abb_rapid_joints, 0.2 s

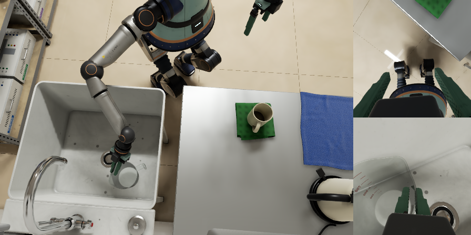R joints 56 85 -78 78 -134 58 -89, 393 -725 682, 19 -64 -75, -97 -24 -4, 10. L joints 142 -7 -110 38 143 -115 48, 411 -1 1111, 0 0 -100, 0 -100 0, 80. Torso joints 151. Camera 659 -580 1853, -22 19 -96, 65 76 0
T_ROB_R: MoveAbsJ [56.4,85.2,-78.2,78.3,-134.0,57.8,-88.9], vmax, fine, tool0;
T_ROB_R: g_MoveTo 10.0;
T_ROB_L: MoveAbsJ [142.0,-7.0,-110.2,38.1,143.0,-115.2,48.1], vmax, fine, tool0;
T_ROB_L: g_MoveTo 80.0;
Set_torso [151.3];

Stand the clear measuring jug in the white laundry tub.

T_ROB_R: MoveAbsJ [56.4,85.4,-78.1,78.3,-133.9,57.7,-89.0], vmax, fine, tool0;
T_ROB_R: g_MoveTo 1.1;
T_ROB_L: MoveAbsJ [142.0,-7.0,-110.2,38.2,143.0,-115.2,48.1], vmax, fine, tool0;
